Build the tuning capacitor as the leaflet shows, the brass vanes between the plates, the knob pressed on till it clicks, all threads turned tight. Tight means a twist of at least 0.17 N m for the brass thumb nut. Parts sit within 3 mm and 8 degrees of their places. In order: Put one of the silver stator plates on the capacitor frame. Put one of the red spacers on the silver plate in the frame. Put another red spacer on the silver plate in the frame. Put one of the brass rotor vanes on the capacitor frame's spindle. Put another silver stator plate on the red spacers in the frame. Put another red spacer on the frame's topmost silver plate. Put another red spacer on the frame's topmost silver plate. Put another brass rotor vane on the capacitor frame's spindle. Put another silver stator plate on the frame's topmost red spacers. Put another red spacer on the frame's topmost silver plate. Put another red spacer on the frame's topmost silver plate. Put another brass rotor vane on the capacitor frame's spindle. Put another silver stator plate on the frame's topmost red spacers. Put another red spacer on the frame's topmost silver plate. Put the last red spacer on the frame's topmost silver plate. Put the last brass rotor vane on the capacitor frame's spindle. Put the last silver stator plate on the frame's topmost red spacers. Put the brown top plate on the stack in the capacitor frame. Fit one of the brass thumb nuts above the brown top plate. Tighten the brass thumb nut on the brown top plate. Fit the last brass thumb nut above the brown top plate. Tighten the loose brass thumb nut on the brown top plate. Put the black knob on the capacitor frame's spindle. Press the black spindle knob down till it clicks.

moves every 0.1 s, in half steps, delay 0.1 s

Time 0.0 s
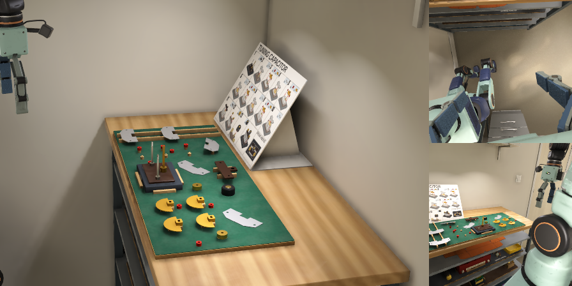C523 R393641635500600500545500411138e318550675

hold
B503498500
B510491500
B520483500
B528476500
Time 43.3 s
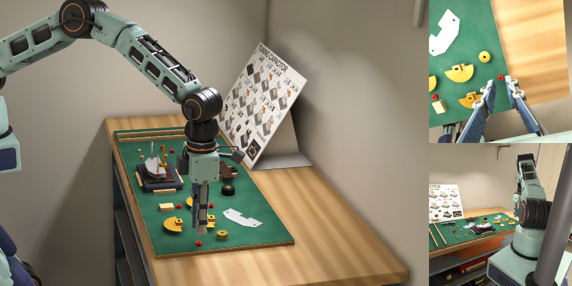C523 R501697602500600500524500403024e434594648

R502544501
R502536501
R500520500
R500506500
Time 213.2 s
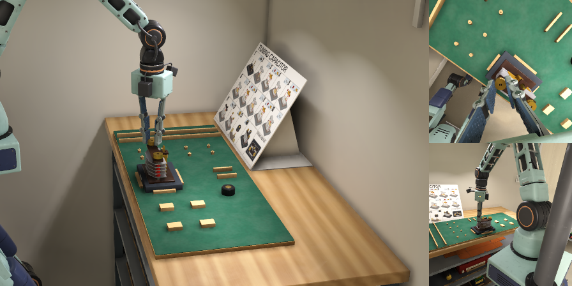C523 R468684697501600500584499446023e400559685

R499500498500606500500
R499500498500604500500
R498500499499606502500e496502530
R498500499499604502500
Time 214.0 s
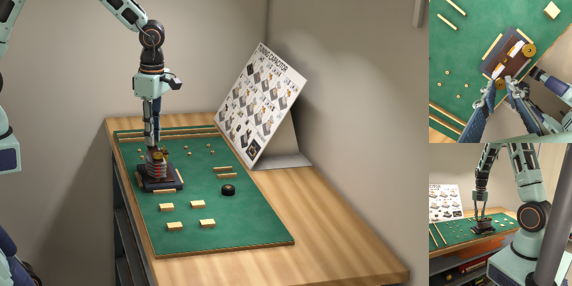C523 R468684697501600499445500417023e398560695

R498500499499606502500
R498498499500604500500
R498498499498606499500
R498498499498606499500
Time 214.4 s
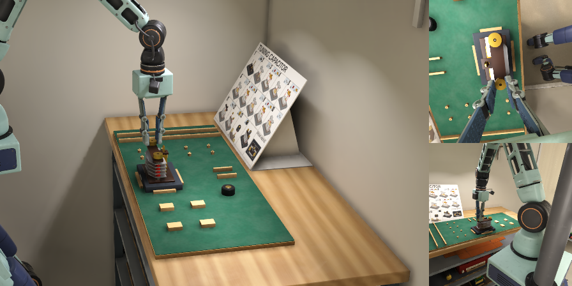C523 R468684697500600500402500481023e398561700

R500498500498606499500
R500498500500606500500
R500498500500606500500
R500498500500606500500
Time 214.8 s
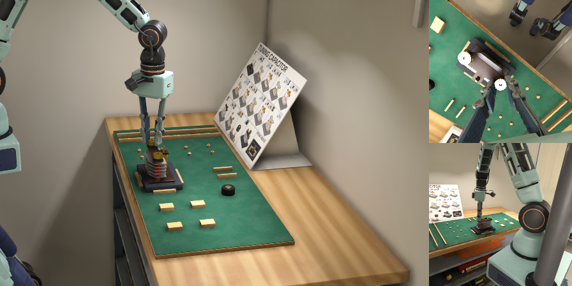C523 R468684697500600500417500556023e397563706

R500498500498604499500
R501498498498604499500
R501498498500598500500
R501498498498562499500
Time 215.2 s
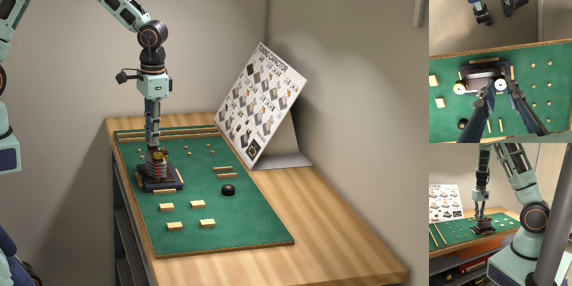C523 R468684697500600500480499598023e396565713

R501498498498522499500
hold
hold
R501498498500500500510
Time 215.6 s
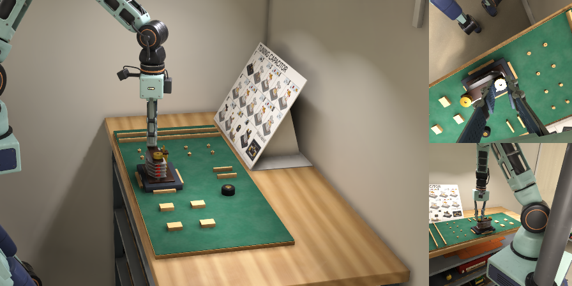C523 R468684697500600500499500600023e396566714

hold
hold
hold
R499502502500476500500
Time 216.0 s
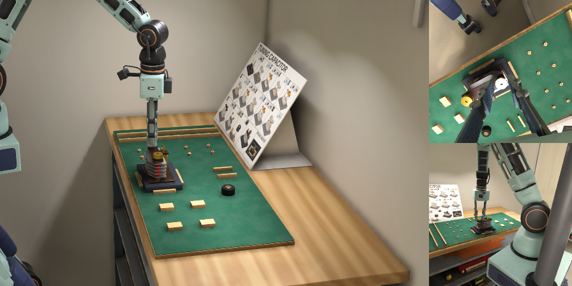C523 R468683697500600500499500600033e396566714

R500502500500434500500
R500500500500404500500
R500498500500396500500
R500498500500394500500
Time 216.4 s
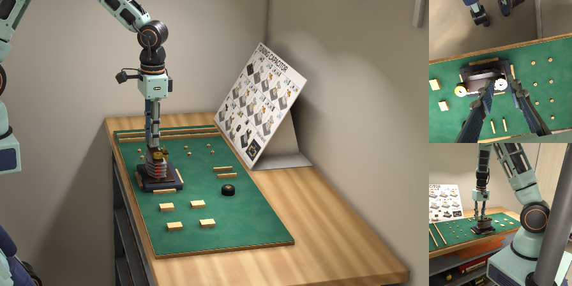C523 R468684697500600500450500587033e397563708

R500500500500394500500
R500500500500396500500
R500500500500394500500
R500500500499396502500
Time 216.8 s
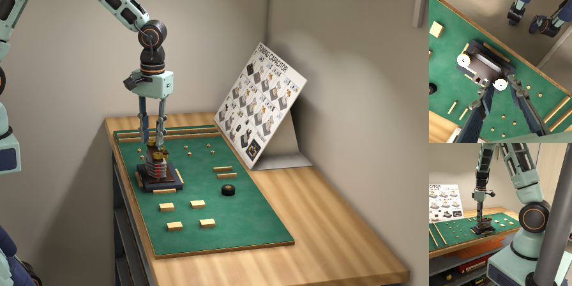C523 R468684697500600499403500526033e397561702

R500500500499394502500
R500500500502394501500
R498500499502394501500
R500500500500394500500
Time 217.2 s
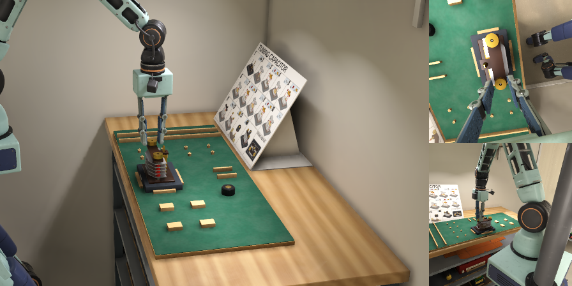C523 R468684697500600499413500450033e398560696

R500500500500394500500
R500500500499394502500
R500500500499394502500
R500500500502396501500
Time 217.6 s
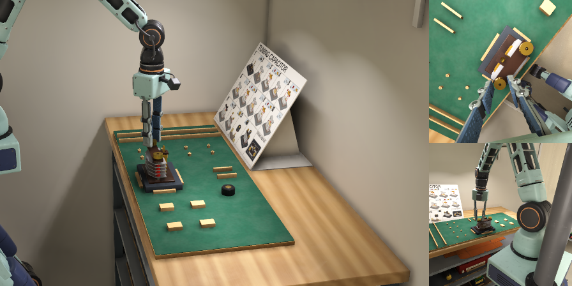C523 R468684697500600499475499403033e399559691

R500500500502396501500
R500500500500394500500
R499500502500394500500
R500500500500396500500
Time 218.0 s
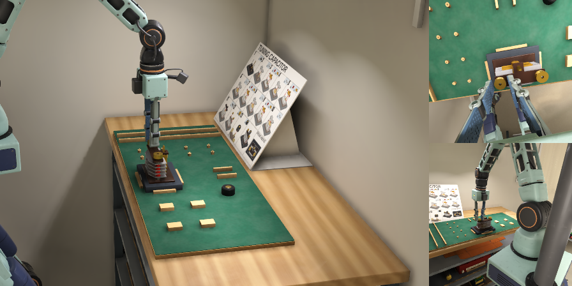C523 R468684697501600499551499414033e400559687

R501500498500396500500
R500500500502396501500
R499500502502394501500
R500500500500396500500
